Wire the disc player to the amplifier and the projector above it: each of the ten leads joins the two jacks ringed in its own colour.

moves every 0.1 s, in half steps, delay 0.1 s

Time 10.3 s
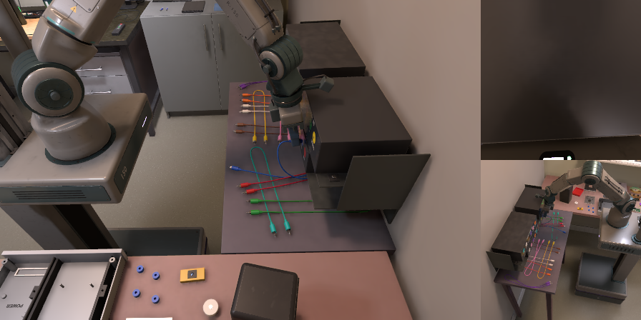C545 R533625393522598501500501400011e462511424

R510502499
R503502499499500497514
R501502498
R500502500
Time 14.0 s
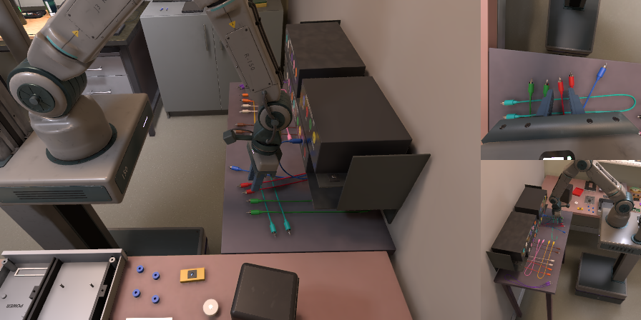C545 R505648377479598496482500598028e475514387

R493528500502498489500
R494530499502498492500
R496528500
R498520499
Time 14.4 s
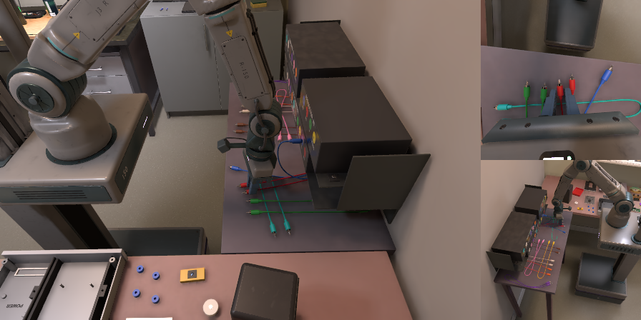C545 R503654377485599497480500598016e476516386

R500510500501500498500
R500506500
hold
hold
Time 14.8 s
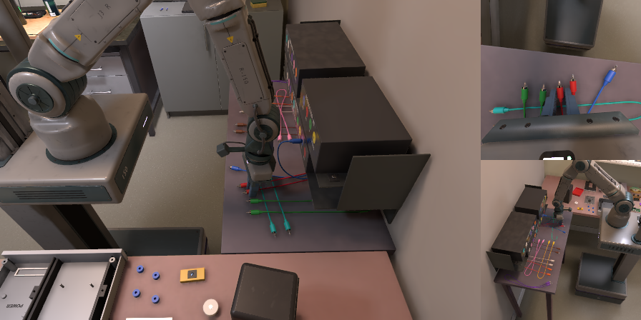C545 R503656377486599497480500598016e477517385

R498502499500500500484
hold
hold
hold
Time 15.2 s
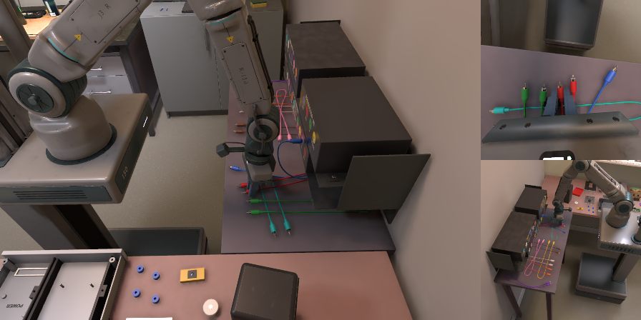C545 R503656377487599497481500598011e477517385

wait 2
R500484500
R500462500
R504424500
R504400500500494500500
R506406501504464498500
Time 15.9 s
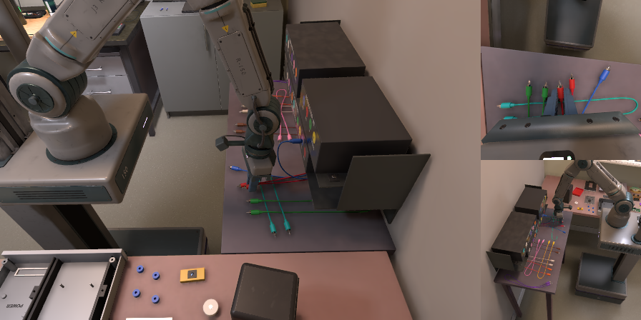C545 R504649377486599497480500598011e473512385

R504430500507430495500
R504454500510408494500
R504468500511398493500
R503474502509396492500
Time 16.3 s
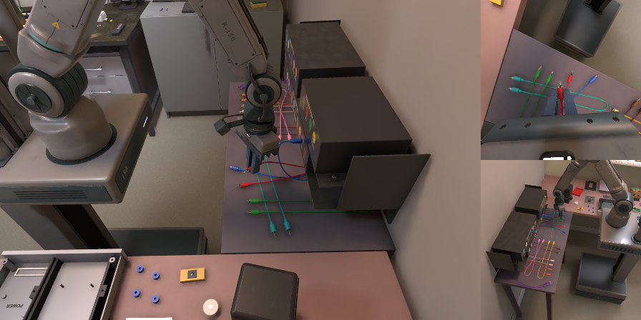C545 R505633377490600497442497582011e462501382

R503474502508394491500
R503474502503394490500
R505474503502396489500
R505476503501396491500
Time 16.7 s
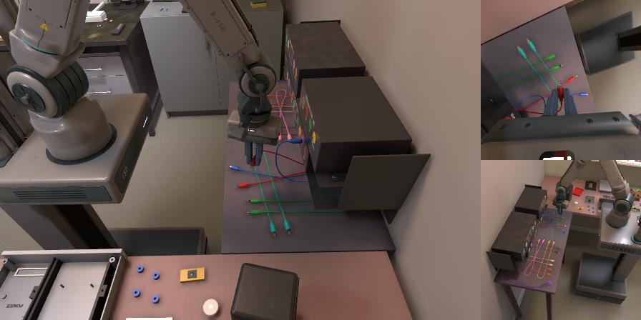C545 R505627378498600498402499520011e455497374

R507474504499396490500
R509476505496394491500
R511480509494394490500
R515488511493396489500
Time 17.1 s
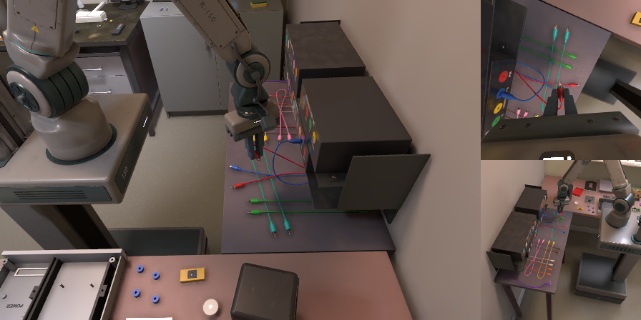C545 R507622378506600499415505448011e450495367

R518496513490398490500
R523502513488402489500
R527508513489414491500
R527514509492442493500
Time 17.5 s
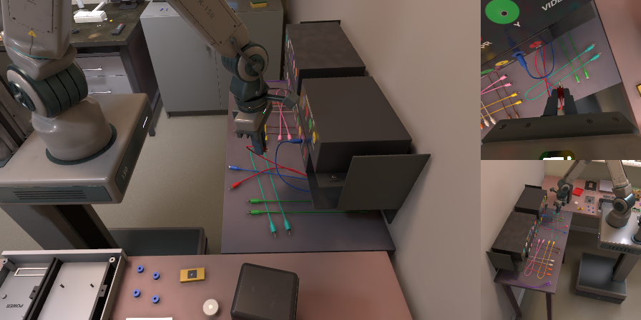C545 R510621381514599499472503404011e449496362

R526516503498472496500
R516510500499490497500
R505504499
hold
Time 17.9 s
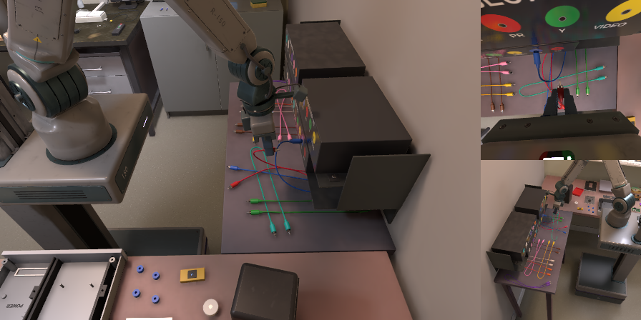C545 R515624382517599500500500400011e453499359

hold
hold
hold
R500500500499500502500
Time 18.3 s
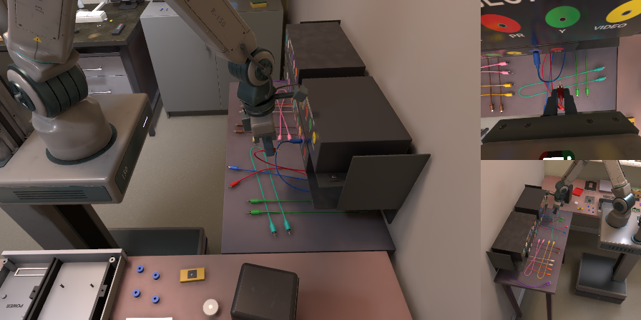C545 R515624382518598500500500400011e453499360

hold
hold
hold
hold
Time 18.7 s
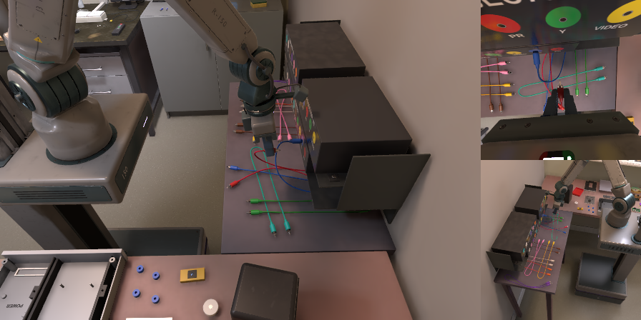C545 R515624382517599500500500400011e453499360

hold
hold
hold
R519504499e514508504
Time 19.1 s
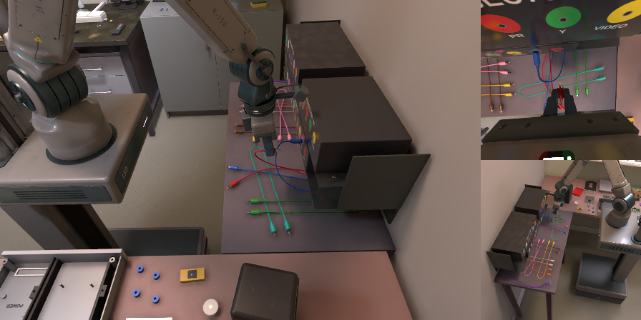C545 R515624382517599500500500400011e453499360

R539510500499500502500
R555514501
R558512499
R547506499
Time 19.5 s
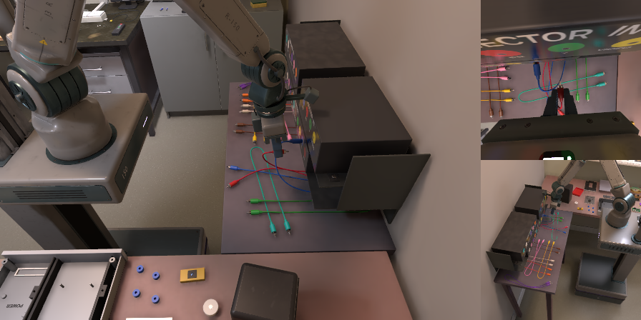C545 R522626382516599499500499400011e458503359

R535502499
R522500501
R516498500
R513498501
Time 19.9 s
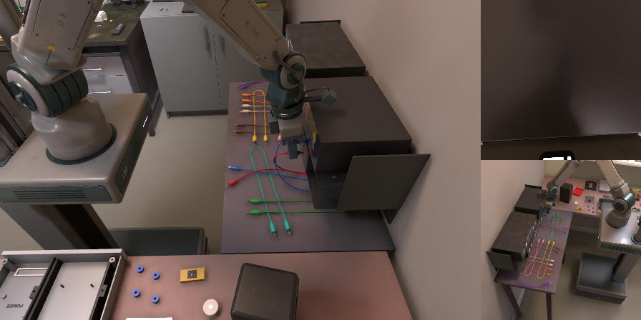C545 R530627382516599499500499400011e462507358

R516498500
R521500500
R522500499
R523502500
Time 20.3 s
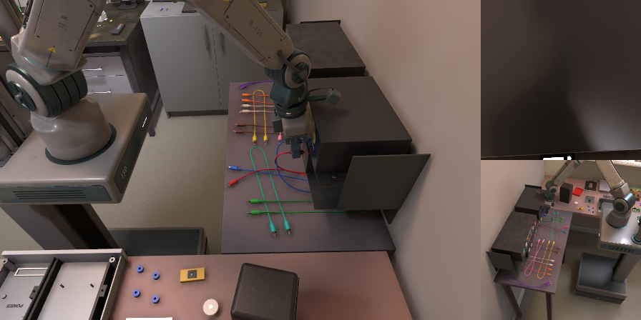C545 R531626382515599499500499400011e463509358

R523502500
hold
hold
R512500500
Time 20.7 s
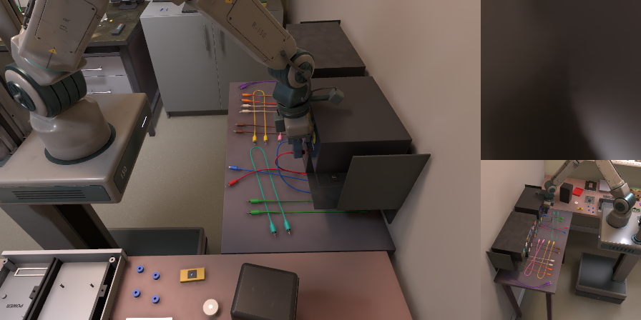C545 R532626382514599499500499400011e464510358

R503500499500502496514
R500500500
hold
hold
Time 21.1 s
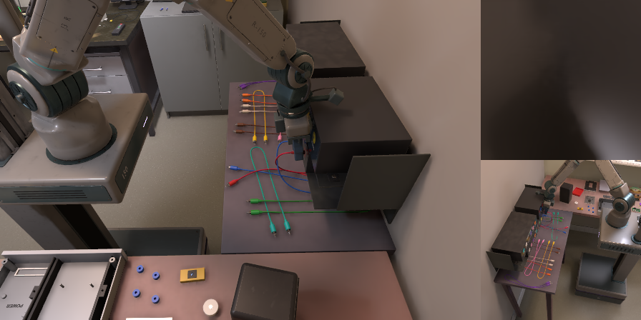C545 R533626382515599499499499400025e464509358

R497498501
R482496499
R460492498500502500500
R431484492502514501500
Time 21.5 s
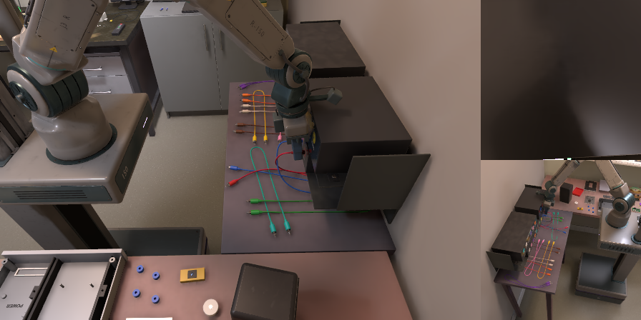C545 R531626382516599499499499400025e463508358

R413480487504532505500
R421482480508564509500
R446490478512592511503
R467496474511606513500
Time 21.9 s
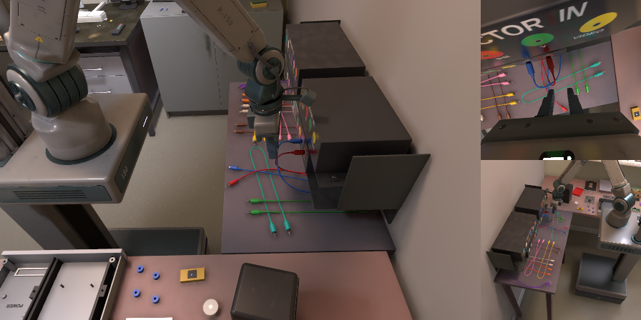C545 R516622380513599499476502403025e453499361

R476500470510608515500
R481506468506608513500
R484514468504608514500
R487522474501608514500
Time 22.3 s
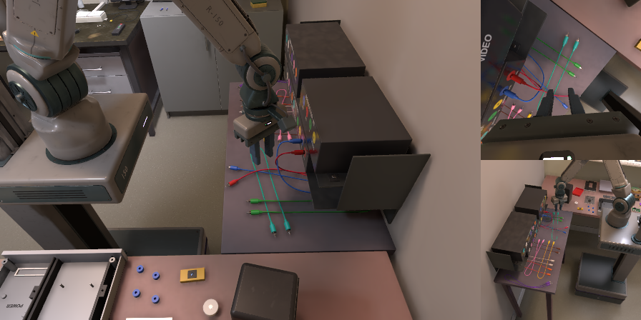C545 R510622374503600500415503447028e452497364

R490530481499608513500
R495534485495608513500
R494536490492608514500
R495538493490608513500
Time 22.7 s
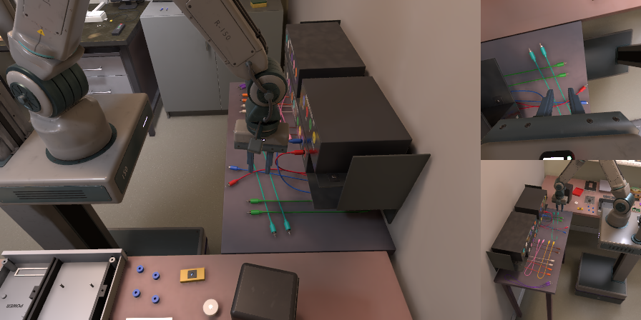C545 R508627370495600500401495512028e458500368

R496540495488608514500
R498540496485608514500
R499540497483606513500
R499546497482598511500
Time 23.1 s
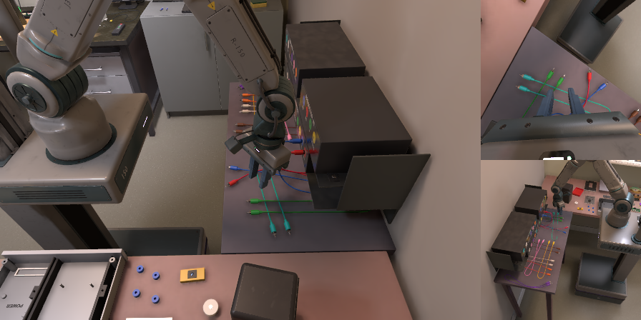C545 R507635368485599500439491578028e466506375

R498554499483582509500
R499552502489550507500
R500542500495520504500
R500522500500504500500
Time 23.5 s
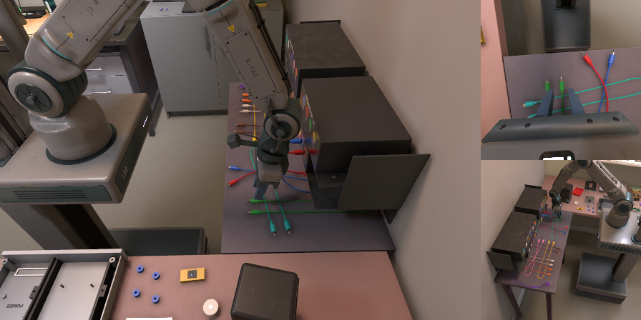C545 R507646368477597500501500600028e475515381

hold
R500500500
hold
hold
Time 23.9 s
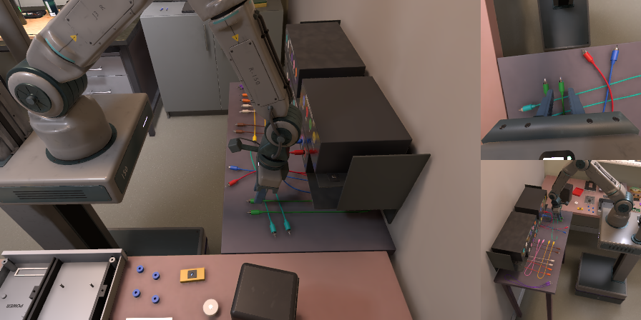C545 R507649368477597501503500600028e477517380

R496508502499500497495
R494518503
R493526505499500497500
R494528503
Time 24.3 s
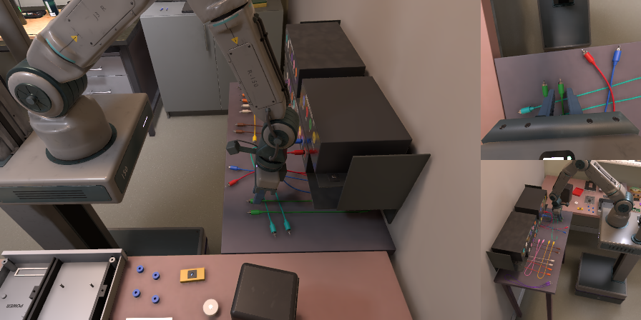C545 R507651368478598500503500600023e477517380

R496524502499500497500
R497518501
R497512501
hold
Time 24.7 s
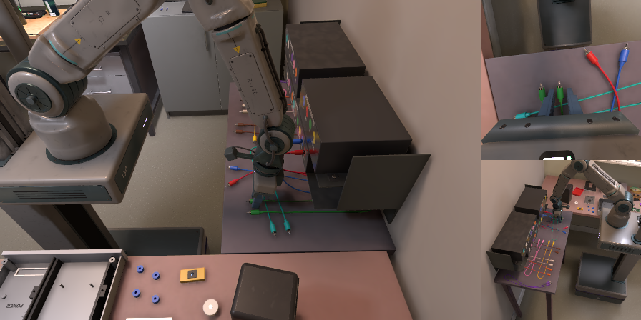C545 R506656369480598500503501600023e479520380

hold
R498504499500500500477
hold
hold
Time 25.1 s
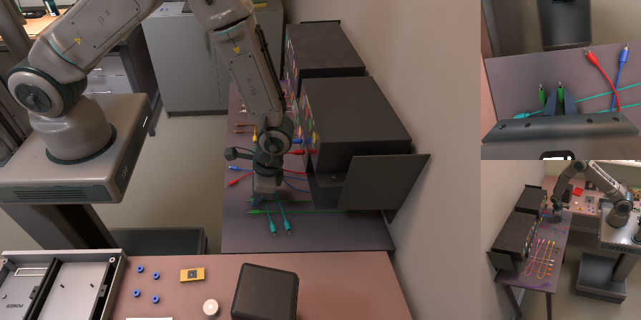C545 R506656369480598500503500600011e479520380

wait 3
R498486499
R498464499
R500426500
R501396503502494501500
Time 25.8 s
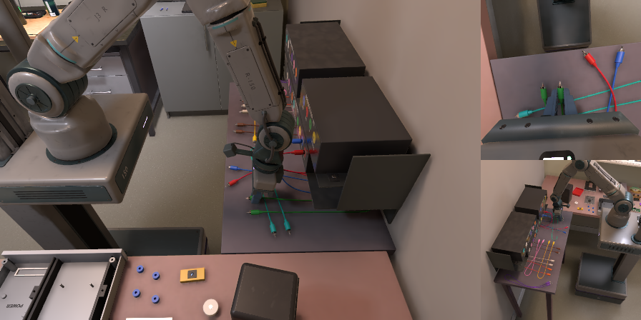C545 R505651369480598500503501600011e477518380

R503390511506470497500
R503404523511442493500
R504428530513416489500
R504448533514404487500
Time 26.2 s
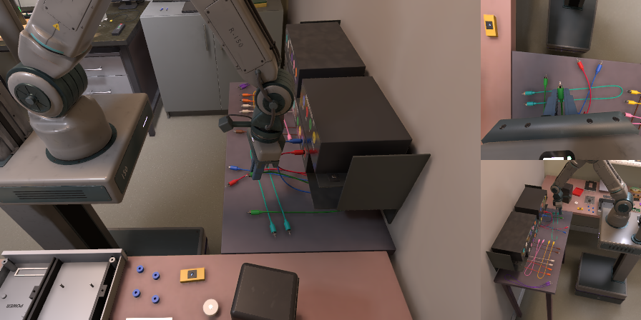C545 R506630372484599500475496597011e465504381

R504464537512398486500
R505472540511396485500
R505478544506396485500
R505484547505398487500
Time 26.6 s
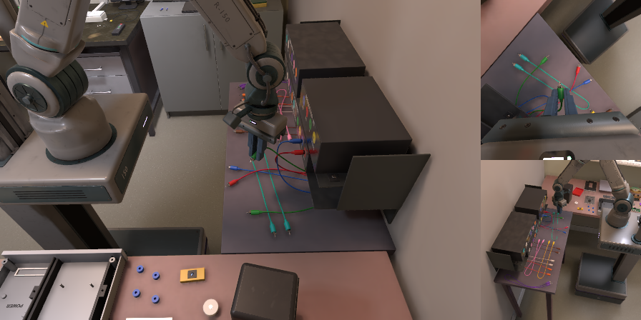C545 R507623380494600500416495555011e456497378

R506488550504398486500
R506492550501396487500
R506496550497396485500
R505500551495398485500e495496509
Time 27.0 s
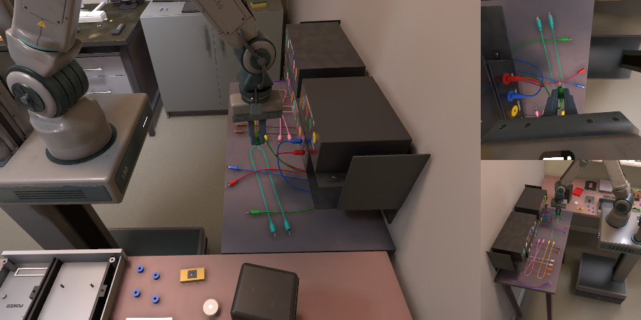C545 R508621390503600500401503484011e452494376

R506500550493398484500
R505500551490398485500
R508500551487398486500
R508502553485400487500
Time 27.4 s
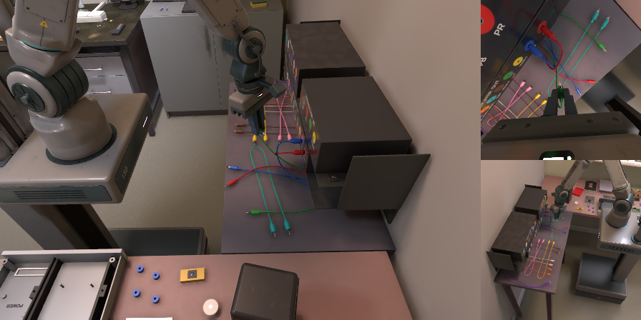C545 R509621400514599500439509422011e451494377

R513506558483408486500
R516508560484422488500
R522512545491452492500
R523514525497480498500
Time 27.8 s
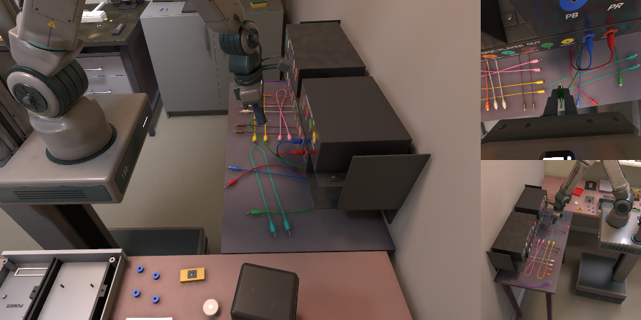C545 R513622412522597500496501400011e454495381

R517512507
R506504501500498500500
hold
hold
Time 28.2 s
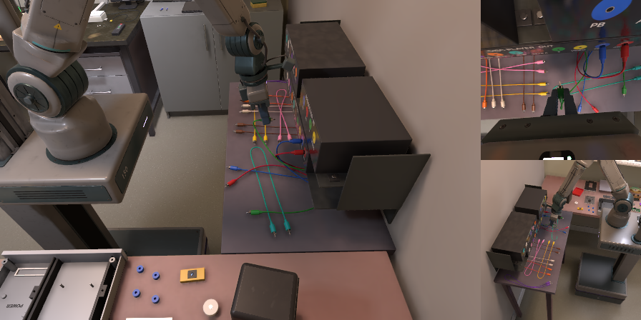C545 R515624414522597500501500400011e458498382

hold
hold
R519504499500502500500
R539508500
R557510501
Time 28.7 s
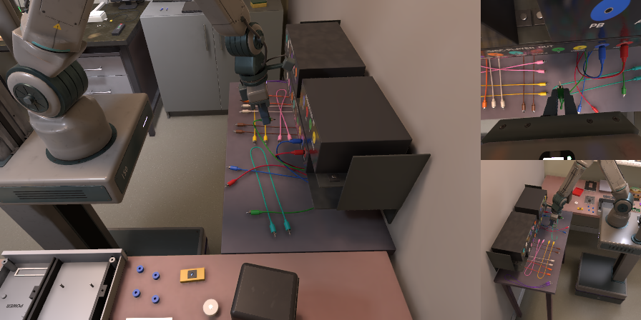C545 R516624413523597500501500400011e458498382

R560508500
R551504499499500497500
R536502498
R523500500
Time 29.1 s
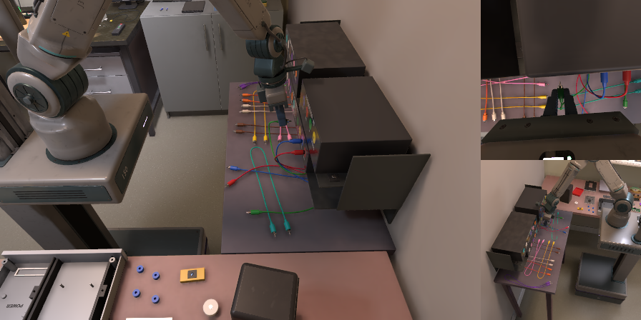C545 R528626413523597500500500400011e465504380

R516500500
R513500501
R513500501
R518500501
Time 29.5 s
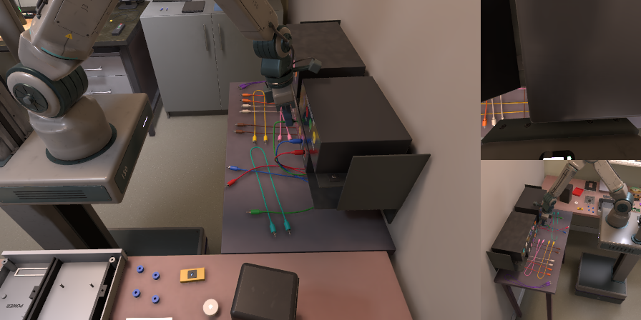C545 R531626413523597499500499400011e467506380

R522500501
R522500501
R522500501
hold
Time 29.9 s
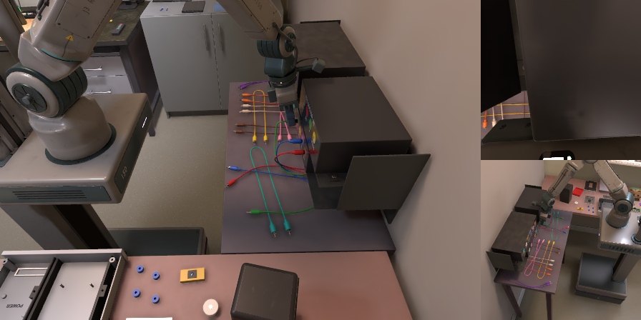C545 R533626413522598499500499400011e468507379

hold
R511500502
R502500501502500497514
hold
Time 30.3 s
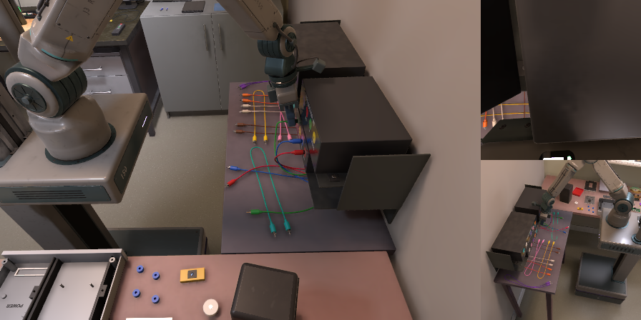C545 R533626413522598499500499400011e468507379

hold
R497500501
R496500500
R482494499
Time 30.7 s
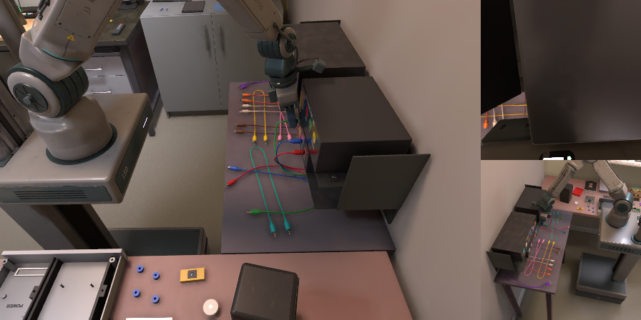C545 R533626413523597500500500400025e468507379

R467486504500504500500
R466478531504516498500
R479478557508534493500
R494488559518562489500
